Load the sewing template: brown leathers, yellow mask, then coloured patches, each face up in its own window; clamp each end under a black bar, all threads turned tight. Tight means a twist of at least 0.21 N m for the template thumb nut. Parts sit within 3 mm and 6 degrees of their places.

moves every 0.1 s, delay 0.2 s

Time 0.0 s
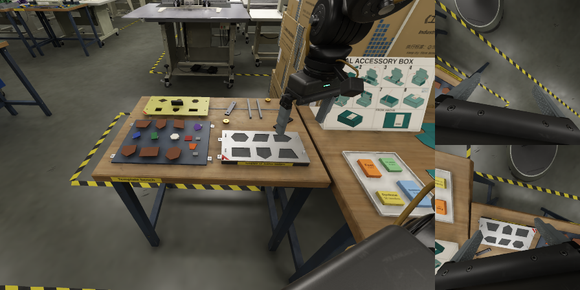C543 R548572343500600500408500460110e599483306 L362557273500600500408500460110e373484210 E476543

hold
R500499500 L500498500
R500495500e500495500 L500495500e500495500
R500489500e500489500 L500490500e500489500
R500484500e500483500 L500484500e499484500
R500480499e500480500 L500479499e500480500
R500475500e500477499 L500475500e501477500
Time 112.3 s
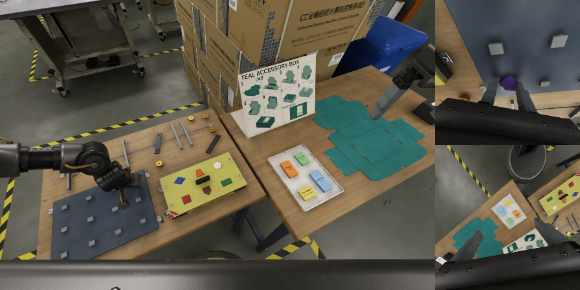C554 R589568316500600500400500500110e621479263 L411684332487595530401490490036e369582299 E500554

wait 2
L501493498499501500500
L502486496499504501500
L507484497497512503500
L512487498496521506500
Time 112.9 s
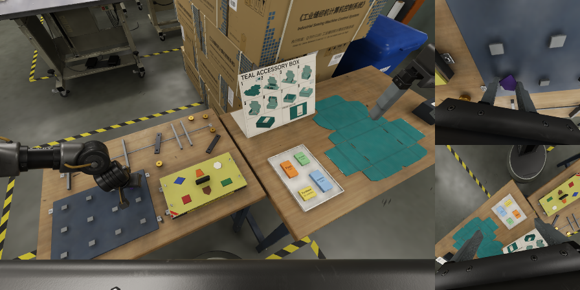C554 R589568316500600500400500500110e621479263 L412683331487595529401490491035e369582299 E500554

L520491498494528507500e516492519
L524493498493532508500
L526494497493533508500
L527495497493533508500
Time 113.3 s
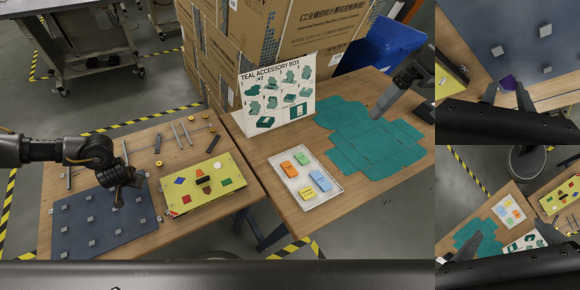C554 R589568316500600500400500500110e621479263 L417678330489596527404482522035e371578303 E500554

L527495497493533507500
L527494498493533507500e526494520
L526494498494533506500e526491519
L527495498494533506500
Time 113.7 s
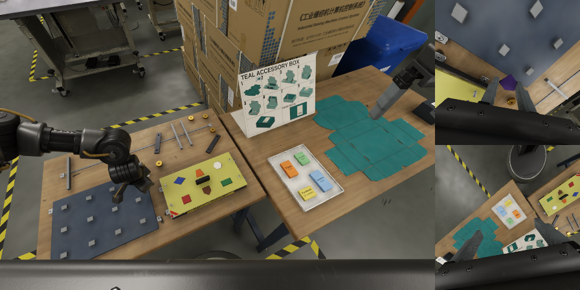C554 R589568316500600500400500500110e621479263 L428676329490597523427477564035e380577311 E500554

L527496497494533506500
L527496497494534505500
L527497497494534505500
L527498497495534505500
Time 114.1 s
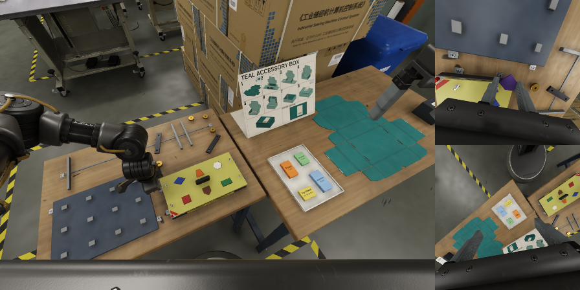C554 R589568316500600500400500500110e621479263 L439674328492598519466479592035e391574318 E500554

L527498498495534504500
L527498498495534504500e527495511
L528498498495534503500e528492511
L528498497495534503500
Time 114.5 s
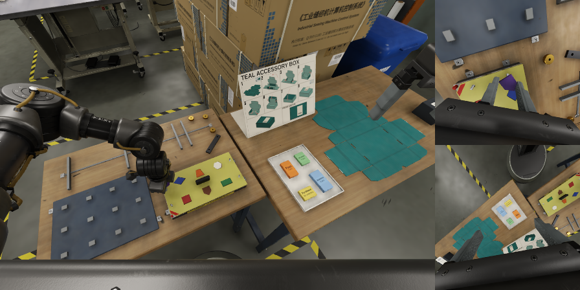C554 R589568316500600500400500500110e621479263 L450673327493599515513486598035e401573323 E500554

L527498497495534503500
L528498497496534503500
L528498497496534502500
L528498498496534501500
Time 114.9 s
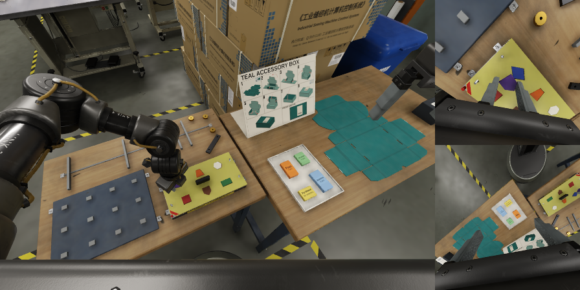C554 R589568316500600500400500500110e621479263 L461672326495599511558494582035e412571327 E500554

L527498498496535501500
L527499498496535501500e527494504
L527500497496535501500e527492504
L527501497496534500500
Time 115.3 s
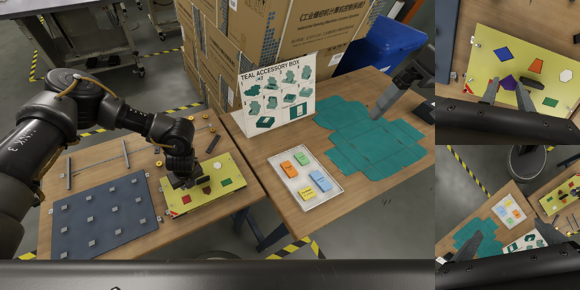C554 R589568316500600500400500500110e621479263 L472671325497600507589499545035e423569329 E500554

L527503497497535500500
L525506498497534500500
L518511498497532500500
L510514499498527499500
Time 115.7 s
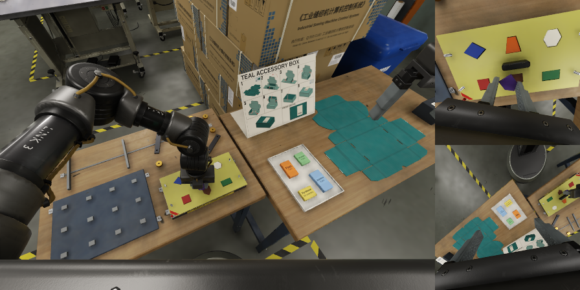C554 R589568316500600500400500500110e621479263 L483672324499600503600501498035e433567331 E500554

L504515500499520499500
L500513500499512499500
L499508500
L500503500500502500500
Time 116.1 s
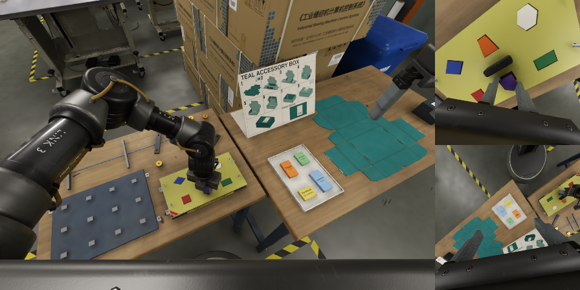C554 R589568316500600500400500500110e621479263 L487678324500600500594500465035e439569330 E500554

L500500500
hold
hold
L500503500
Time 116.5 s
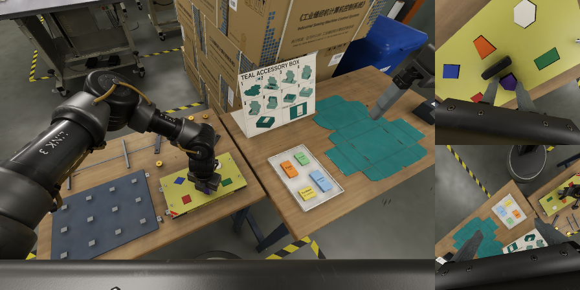C554 R589568316500600500400500500110e621479263 L487679324500600500592500462035e440571330 E500554

L501505500500501500510
L502504500500501500509
L501501500
hold
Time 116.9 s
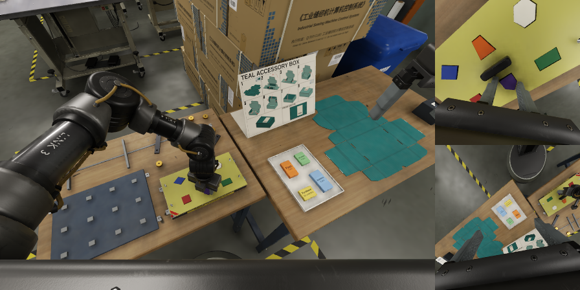C554 R589568316500600500400500500110e621479263 L487680324500600500592500461045e440571329 E500554

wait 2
L500494500
L500487500
L500477500
L500472500e499477504
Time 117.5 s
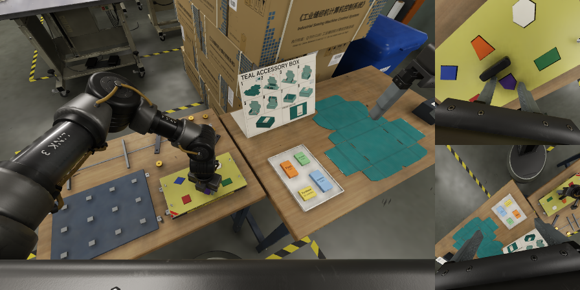C554 R589568316500600500400500500110e621479263 L488680324500600500592500461044e441571329 E500554

L500475500e498477504
L500482500
hold
L500496500
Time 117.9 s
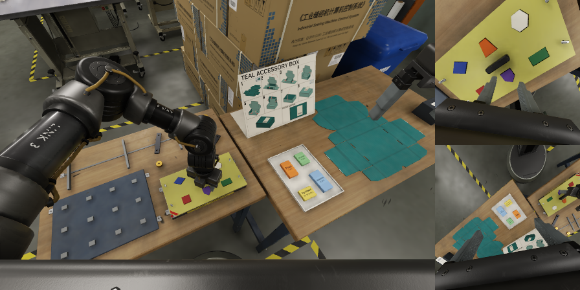C554 R589568316500600500400500500110e621479263 L488670324500600500592500461044e439563331 E500554

hold
hold
hold
B500500495
B500500481
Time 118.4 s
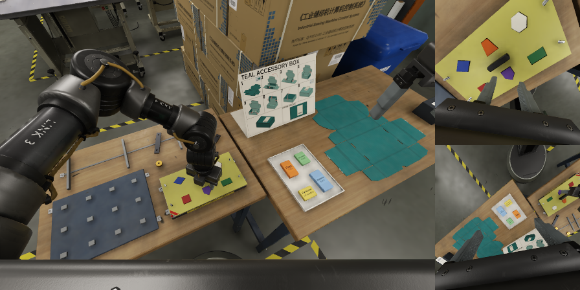C554 R589568316500600500400500500110e621479263 L487668324500600500592500461044e439561331 E500554

B501500462
R502500498 B501500450
L503499499 B501500448
B501500458
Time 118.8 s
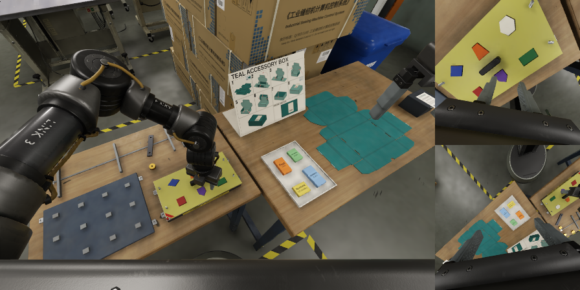C554 R589567316500600500400500500110e621479265 L488668324500600500592500461044e438561330 E500554

L500500500 B501500476
hold
R495499502 L495501501
hold
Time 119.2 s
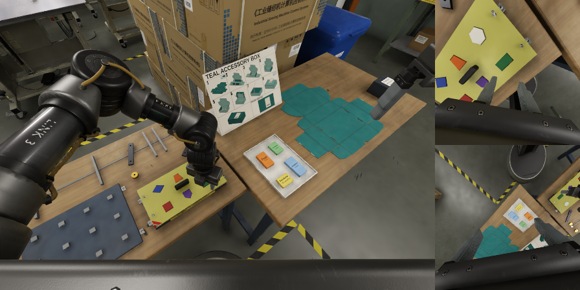C554 R589568316500600500400500500110e620479263 L487667325499600500592500461044e438561332 E500554

hold
hold
hold
hold
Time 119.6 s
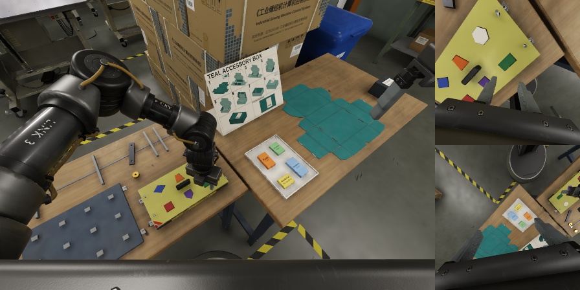C554 R589567316500600500400500500110e621479262 L487668324500600500592500461044e439561331 E500554

L499500500
hold
hold
L499500500
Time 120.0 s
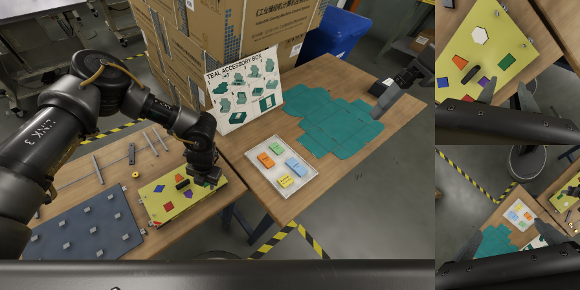C554 R589568316500600500400500500110e621479262 L487668324500600500592500461044e439561331 E500554

L493500504500499500500
L484501509500497500500
L470502517501494500500
L459503523501492500497
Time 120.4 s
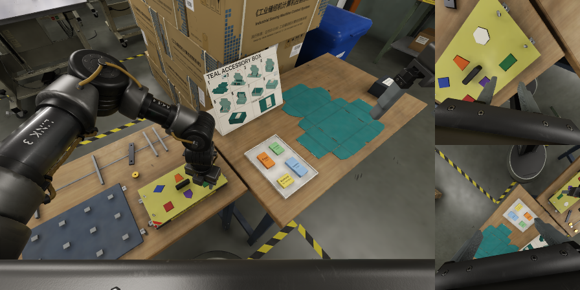C554 R589568316500600500400500500110e620479263 L485668325500600500592500462044e438561331 E500554

L450503528501490500500
L447503530501489500500e451504494
L445503532501488500500e449505491
L444503532501488500500
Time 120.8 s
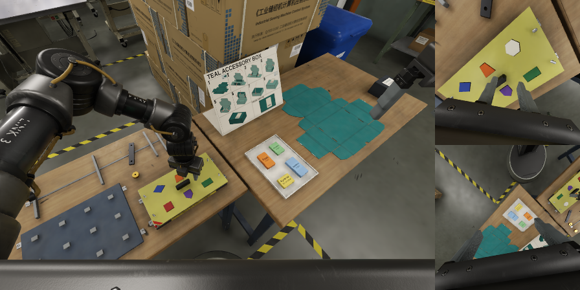C554 R589568316500600500400500500110e621479262 L469669335500600501596500473041e424560331 E500554

L444503532502489500500
L444503532502489500497
L444503532502489500500
L443503533502488500500e471507488
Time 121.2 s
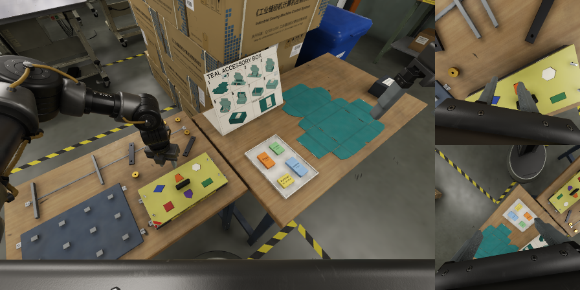C554 R589567316500600500400500500110e621479262 L447670348500600503599501489038e405561327 E500554

L445504532501489500500e476508488
L444504531501489500497
L444503532502489500500
L445503531502489500500
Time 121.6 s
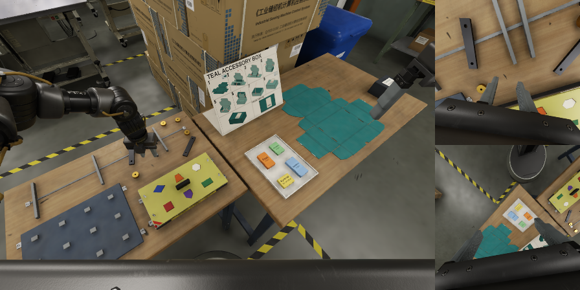C554 R589567316500600500400500500110e621479262 L424671361500600504600500505035e393563322 E500554

L450506529502489500500
L458509524501490500500
L475512515501494500500
L491515506
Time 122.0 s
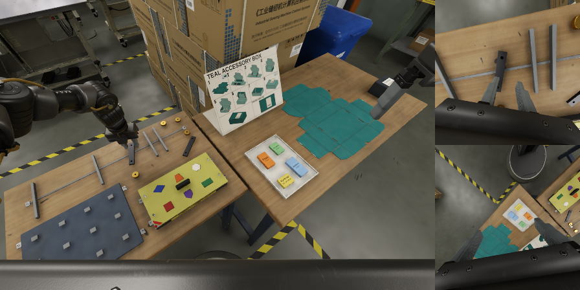C554 R589567316500600500400500500110e621479262 L402673373499600506598500520035e390566320 E500554

L500511502
hold
hold
hold
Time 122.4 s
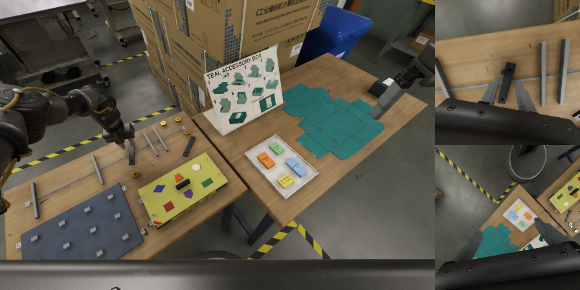C554 R589567316500600500400500500110e621479262 L398678375499600506597499524035e394572320 E500554

hold
L500492499
L501486497
L503488489500499501500
L505498482500499502500
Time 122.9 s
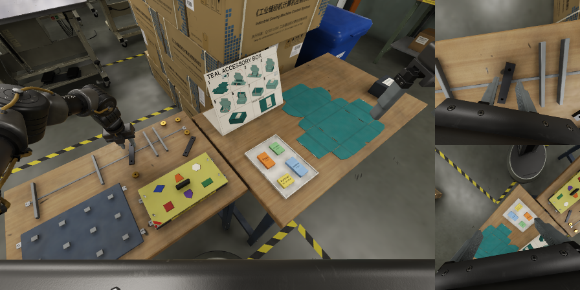C554 R589567316500600500400500500110e621479262 L398677375499600506597500524035e393571320 E500554

L504507486500500502500
L501512494
L500510499
hold
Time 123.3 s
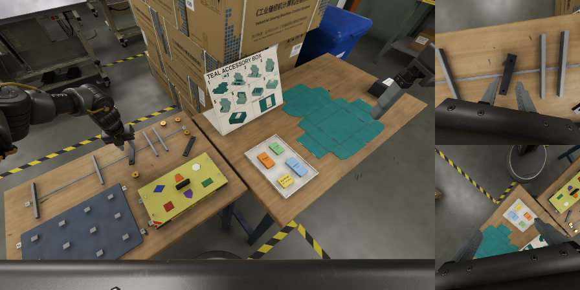C554 R589567316500600500400500500110e621479263 L400675371497600507597501524035e388568319 E500554

hold
hold
hold
L500500500
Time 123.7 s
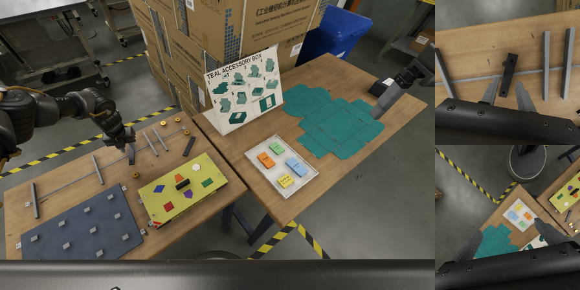C554 R589567316500600500400500500110e621479262 L400678370497600507597502524035e389570318 E500554

L500504501
L500511501
L499517501
L499518501
